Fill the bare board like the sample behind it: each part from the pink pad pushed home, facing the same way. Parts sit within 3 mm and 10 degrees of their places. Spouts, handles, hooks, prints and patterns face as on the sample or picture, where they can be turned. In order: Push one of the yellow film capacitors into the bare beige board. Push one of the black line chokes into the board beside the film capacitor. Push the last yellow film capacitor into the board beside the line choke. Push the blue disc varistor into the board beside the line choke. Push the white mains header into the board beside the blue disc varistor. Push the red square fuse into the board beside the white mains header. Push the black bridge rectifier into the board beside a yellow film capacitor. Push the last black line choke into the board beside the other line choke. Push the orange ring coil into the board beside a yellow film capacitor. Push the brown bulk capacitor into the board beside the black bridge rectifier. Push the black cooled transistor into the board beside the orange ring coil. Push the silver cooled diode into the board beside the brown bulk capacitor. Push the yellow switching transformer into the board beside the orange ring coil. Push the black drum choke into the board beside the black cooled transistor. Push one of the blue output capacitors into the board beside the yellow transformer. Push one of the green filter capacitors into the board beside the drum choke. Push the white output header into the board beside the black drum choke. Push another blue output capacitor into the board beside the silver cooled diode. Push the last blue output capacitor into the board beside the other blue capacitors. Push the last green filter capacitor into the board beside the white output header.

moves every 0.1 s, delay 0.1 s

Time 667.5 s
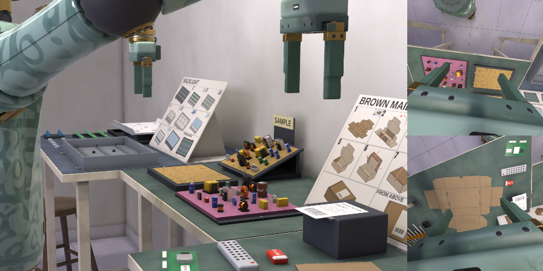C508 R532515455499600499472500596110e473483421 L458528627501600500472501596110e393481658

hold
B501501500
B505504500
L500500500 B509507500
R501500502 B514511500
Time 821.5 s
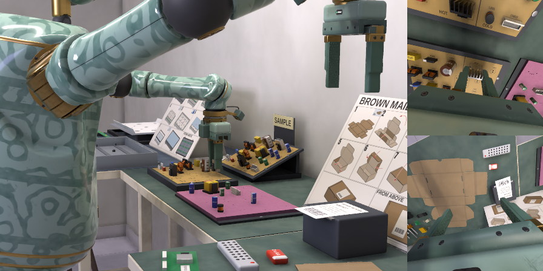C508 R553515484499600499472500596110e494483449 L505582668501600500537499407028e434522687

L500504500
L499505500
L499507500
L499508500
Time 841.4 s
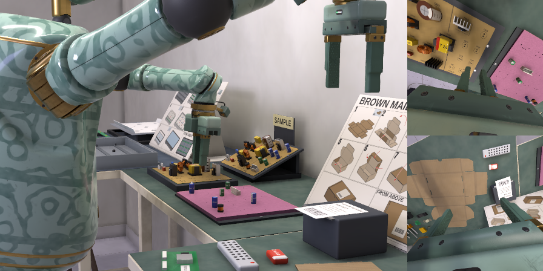C508 R553515483499600499472500596110e494483449 L494575645492600494556499417022e435517687

L508500445496487504500
L508499445496487504500
L508499446496487504500
L508499445495487504500
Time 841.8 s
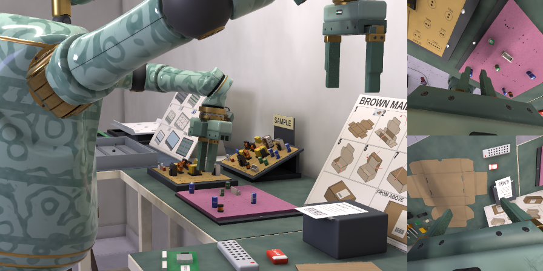C508 R553515483499600499472500596110e494483449 L498575619487598486572499431022e453517677

L508499444495487503500
L508499446495487503500
L508501446495487503500
L509503446495488502500
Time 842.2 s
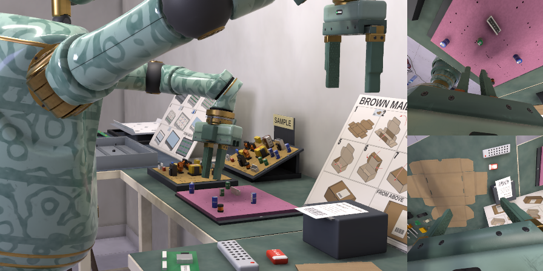C508 R553515483499600499472500596110e494483449 L501575596485596476584500446022e465518665

L509509449495488502500
L507514455495489501500
L505515467496492501500
L504511480498495500500
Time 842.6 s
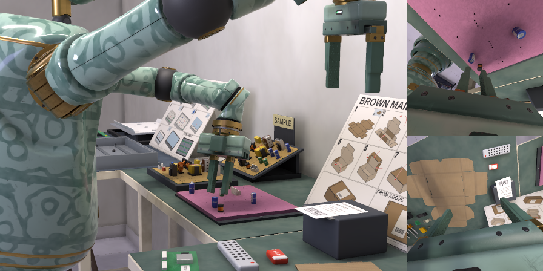C508 R553515483499600499472500596110e494483449 L504580577486594469591500459022e472523654

L502506491
L500502498
hold
hold
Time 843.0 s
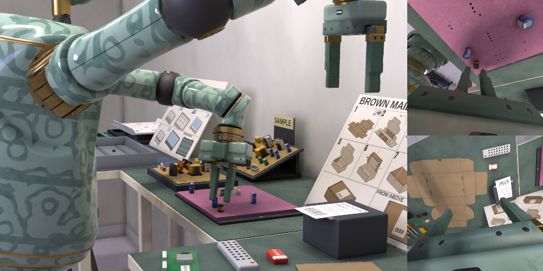C508 R553515484499600499472500596110e494483449 L505582574487594468592499461022e473524653

L499504500500500501500
L499509500501500503500
L499511500501500504500
L499509500501500504500
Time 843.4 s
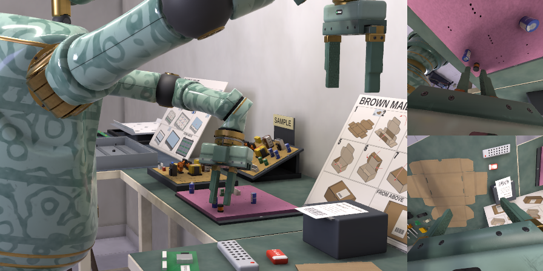C508 R553515483499600499472500596110e494483449 L505585574484593468592503461022e473526651

L499506501
L499504501501500501500
hold
hold
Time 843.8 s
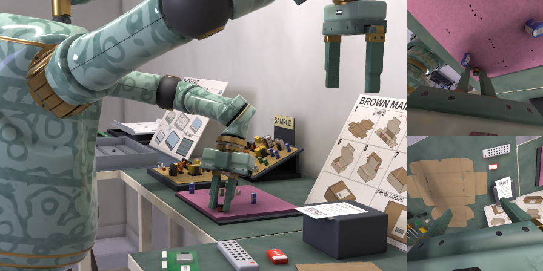C508 R553515483499600499472500596110e494483449 L504587575481593470592506461022e474527650

hold
L500500499500500500478
hold
L498500500
hold
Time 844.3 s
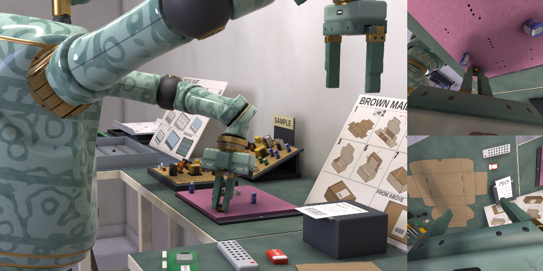C508 R553515483499600499472500596110e494483449 L505587574482593470592506461012e474527650

L498499500
L498497500
L498495500
L498492500
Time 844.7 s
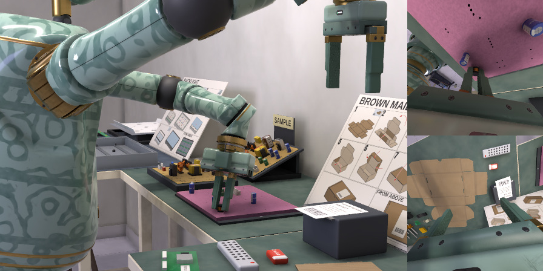C508 R553515483499600499472500596110e494483449 L505587574482594470592505462012e474527650

L498491500
hold
hold
L498490500
L498488500
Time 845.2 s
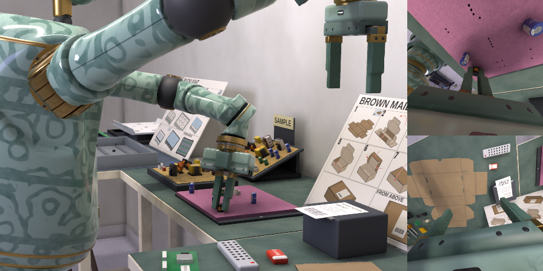C508 R554515483499600499472500596110e494483449 L505587574482594470592505462012e474527650

L498487500e502489500
L498486500
hold
hold
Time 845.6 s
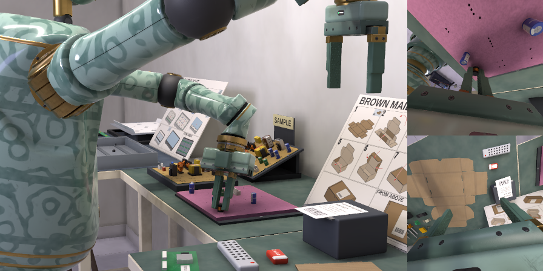C508 R554515483499600499472500596110e494483449 L505587574482594470592505462012e474525650

hold
L498487500
hold
hold
L498487500
hold
hold
L498487500
hold
hold
L498487500
hold
L498486500
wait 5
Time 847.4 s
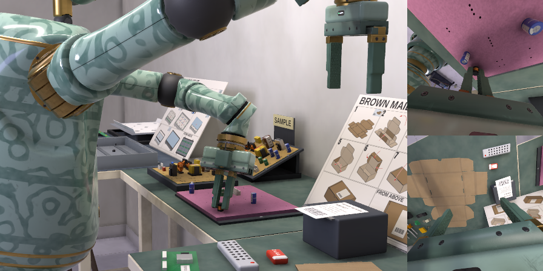C508 R554515484499600499472500596110e494483449 L505586574482594470592506462012e474525650

hold
hold
L498486500
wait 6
L498486500
hold
L498485500
hold
hold
hold
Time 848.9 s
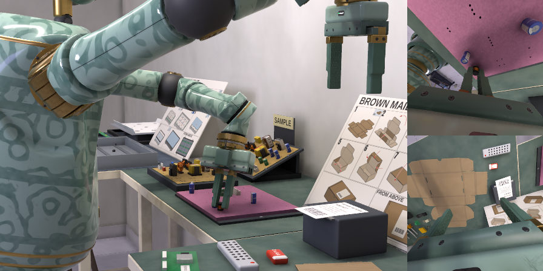C508 R554515484499600499472500596110e494483449 L505585574482594470592506462012e474524650

hold
hold
hold
hold
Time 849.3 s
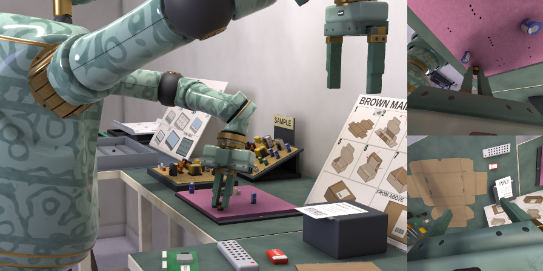C508 R554515484499600499472500596110e494483449 L505585575482594470592506462012e474524650

hold
L498486500
hold
L500499500
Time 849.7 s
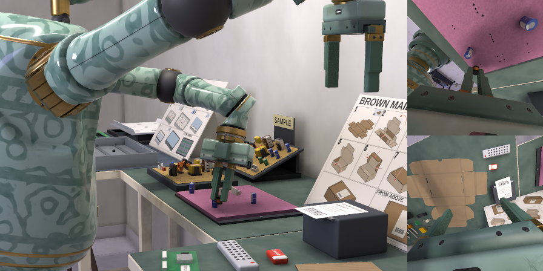C508 R553515484499600499472500596110e494483450 L504582575481593470592506461012e474523651

hold
hold
hold
L500499500
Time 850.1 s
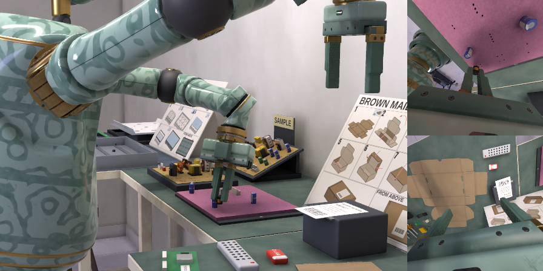C508 R553515483499600499472500596110e494483449 L504582574481593470592506461012e474522651

hold
hold
L499498500
hold
hold
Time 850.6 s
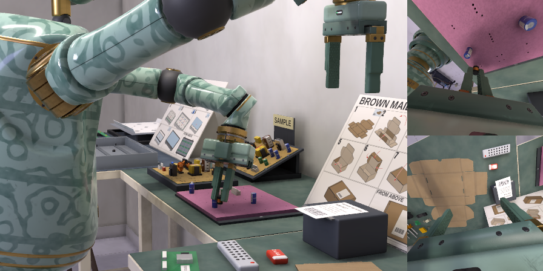C508 R553515483499600499472500596110e494483449 L504582574481593470592506461012e474522651

hold
L499497503
L497494507
L493488518500499500500
L490484529
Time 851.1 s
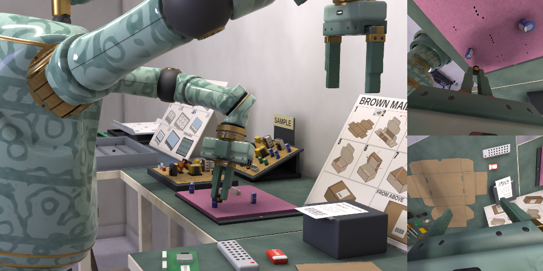C508 R553515483499600499472500596110e494483449 L504580577481593470592506461012e473521654

L486483540499498499500
L483486547499498499500
L482490551499498500500
L482495551500498500500
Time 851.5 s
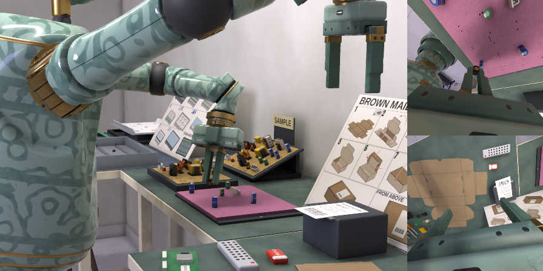C508 R553515483499600499472500596110e494483449 L499574591484593468593504464012e464518666

L482498551500498500500
L482499550499498499500
L482499551
L482500551499499500500
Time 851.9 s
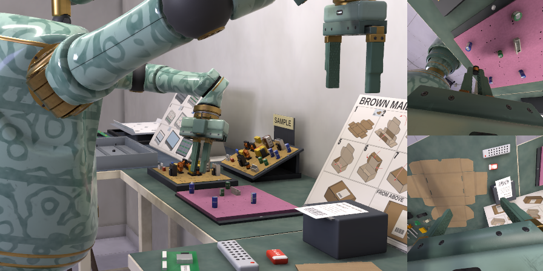C508 R553515483499600499472500596110e494483449 L492573613486593467594502467012e447517681

L482502551500498500500
L482505551500498499500
L482509552500498499500
L483513550499498499500
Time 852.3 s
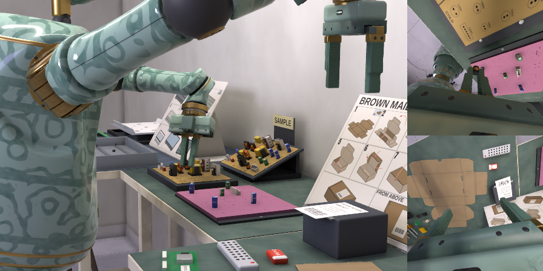C508 R553515483499600499472500596110e494483449 L484575637489593466595500470012e424517690

L486514543499498499500
L488514535500498499500
L492511523
L496506512
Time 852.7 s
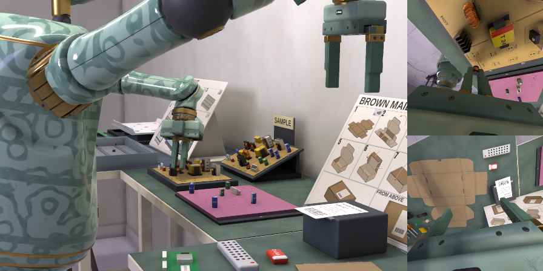C508 R553515484499600499472500596110e494483449 L478581655491593464596499473012e414518692

L498503504
hold
hold
hold
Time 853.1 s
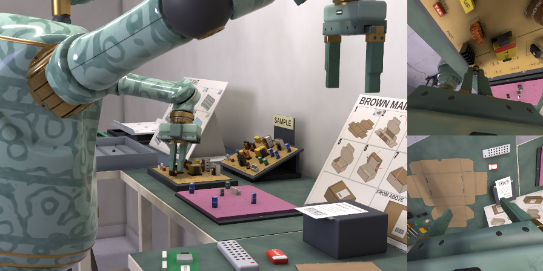C508 R553515484499600499472500596110e494483449 L477582656491593465596499473012e413518692

L500502499499500500500
L500504499498500501500
L499505500
L499505500
L499506500
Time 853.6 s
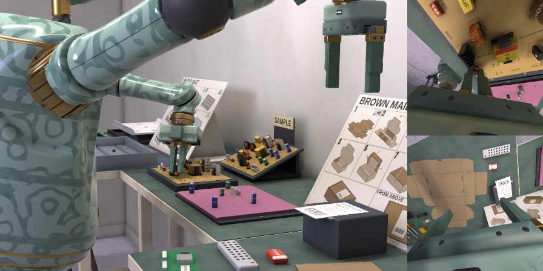C508 R553515484499600499472500596110e494483449 L478583656490592463596499472012e414519692

L499508500
L499509500
L499511500
L499512500
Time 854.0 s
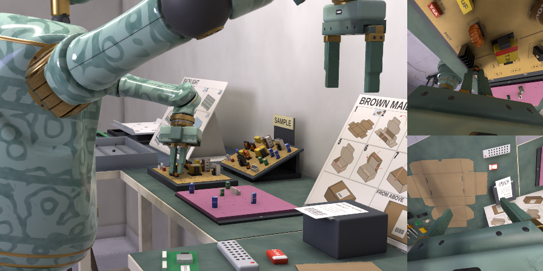C508 R553515483499600499472500596110e494483449 L478584656490592463596499472012e414519692

hold
hold
L499508500
L499504500
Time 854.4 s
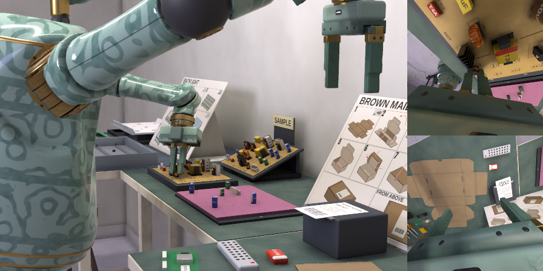C508 R553515483499600499472500596110e494483449 L478584656490592463596499472012e414519692

L499500500
L499497500
L499495500
L499493500
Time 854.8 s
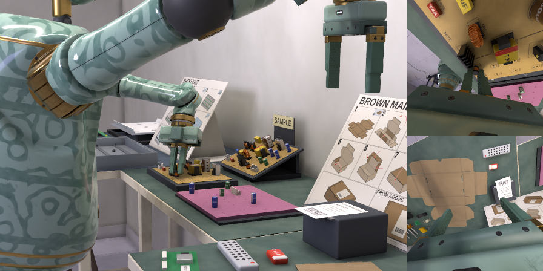C508 R553515484499600499472500596110e494483449 L478584656490592463596499472012e414519692

hold
hold
hold
hold
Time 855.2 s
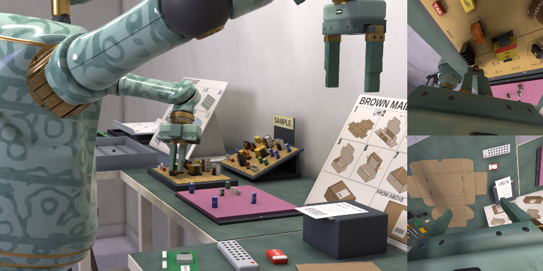C508 R553515484499600499472500596110e494483449 L477582656490592463596500473012e413519692

hold
L500501500
L500503500e502498500
L500505500
L500505500
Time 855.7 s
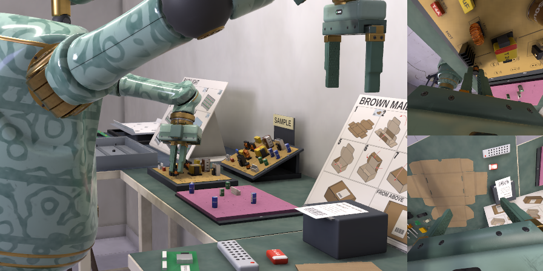C508 R553515484499600499472500596110e494483449 L478583656490592463596500473012e414518692

L499506500
L499507500
L499509500
L499510500
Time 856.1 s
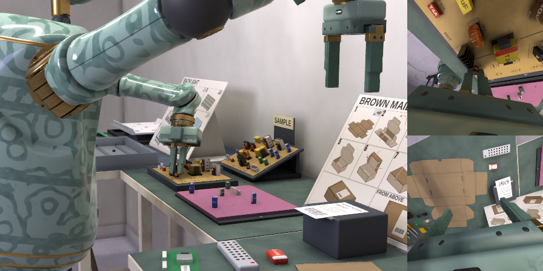C508 R553515483499600499472500596110e494483449 L478584656490592463596499472012e414519692

L499511500
hold
hold
L499510500
L499511500
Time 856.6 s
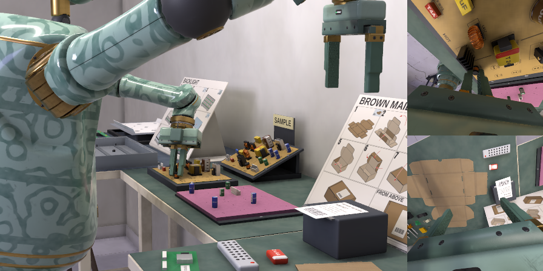C508 R553515483499600499472500596110e494483449 L478585656490592463596499472012e414519692

L499507500
L499502500
L499501500
L500500500501499500510
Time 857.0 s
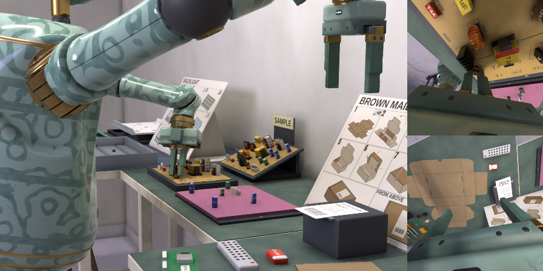C508 R553515483499600499472500596110e494483449 L478585656490592463596499472012e414519692

L500500500501499500507
L500499500
L499494500
L499487500
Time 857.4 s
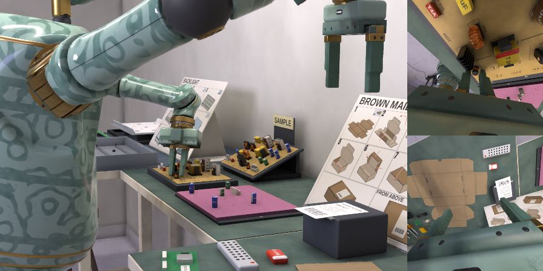C508 R553515484499600499472500596110e494483449 L478585656490593464596500473019e414519692

L500479499
L503476496500499500500
L509482488502497500500
L516491479504494499503
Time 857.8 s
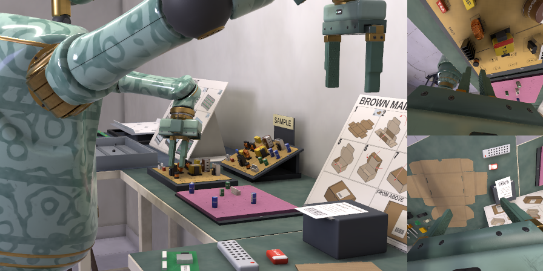C508 R553515484499600499472500596110e494483449 L478578656491593464596499474019e413517692

L524497469505491499500
L530500461506488499500e538500492
L534501457508487499500e546498488
L535500457508486499500e550497483
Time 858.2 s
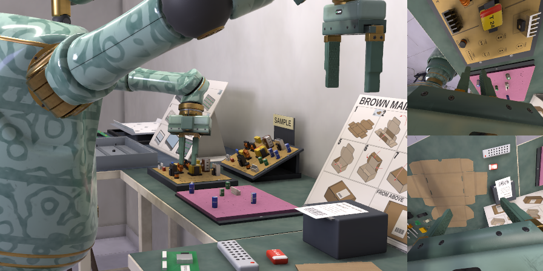C508 R553515484499600499472501596110e494483449 L488576643496595469599500486022e425517690

L535499456508486499500
L534500456508486499500
L533500457508486500500
L534499457508486500500
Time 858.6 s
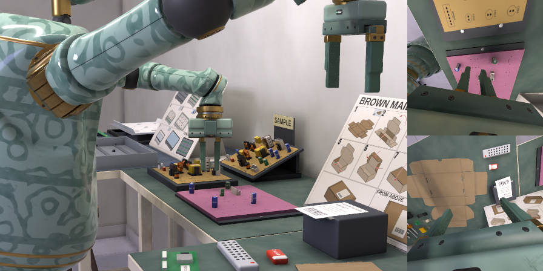C508 R553515484499600499472501596110e494483450 L502576625501598480600500505022e446515682

L533500457508487500500
L533501457507487500500
L531506460507487501500
L527511464506488501500
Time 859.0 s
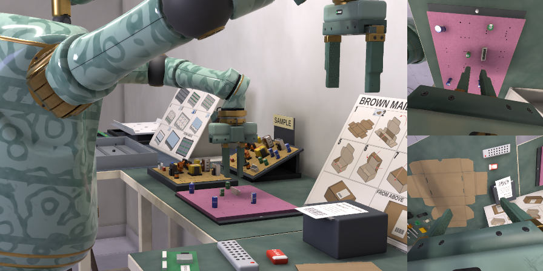C508 R553515483499600499472501596110e494483449 L516576606502600492597500525022e466512664

L520512473504491501500
L512510484502495501500
L505505494501498500500
L502502498
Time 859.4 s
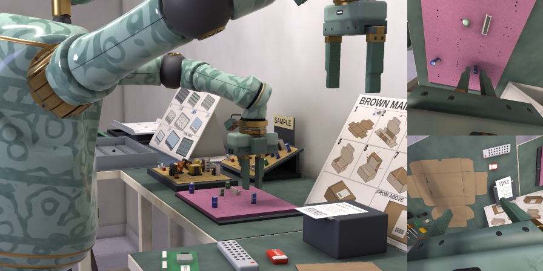C508 R553515483499600499472500596110e494483449 L525580595500600498593501537022e476513648

hold
hold
L499505500500501500500
L500510499500503500500
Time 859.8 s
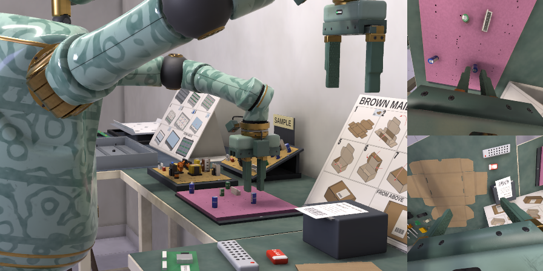C508 R553515483499600499472500596110e494483449 L526581594500600499593500538022e477513647

L500513499
L500512500
L499509500
L499505500
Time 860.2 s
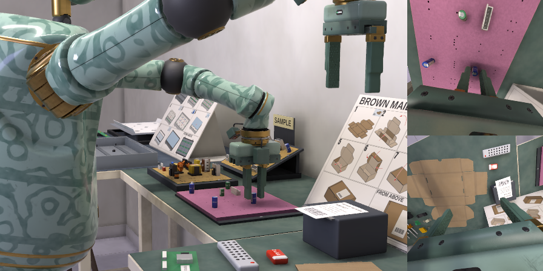C508 R553515483499600499472500596110e494483449 L526586594500600499594500535022e477517646

hold
hold
L499500500500500500478
hold
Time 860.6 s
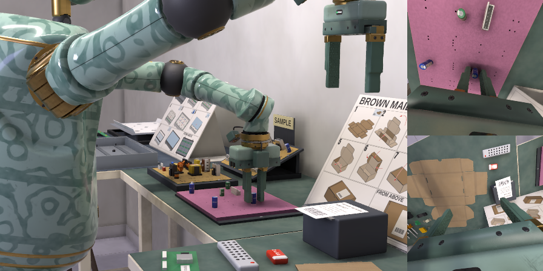C508 R553515483499600499472500596110e494483449 L526587594500600499594500535022e477517646

hold
L500499500
hold
L500497500
L499496500
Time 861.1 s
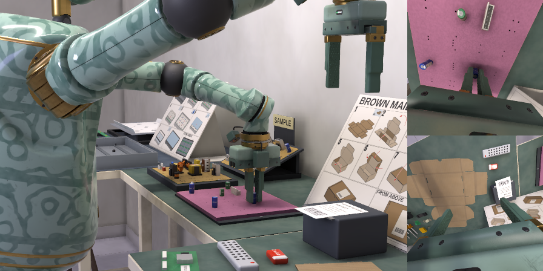C508 R553515483499600499472500596110e494483449 L526587594500600499594500535011e477517646

L499494500
L499494500
L500496500
hold
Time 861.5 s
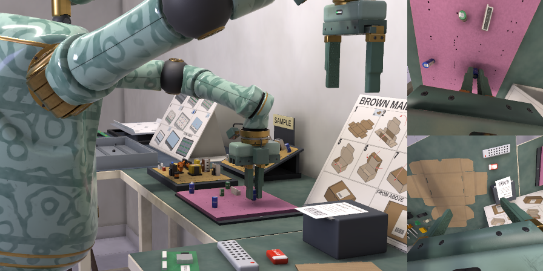C508 R553515483499600499472500596110e494483449 L526585594500600499594500535011e477516647

hold
hold
L497493505
L494486512
L489478525
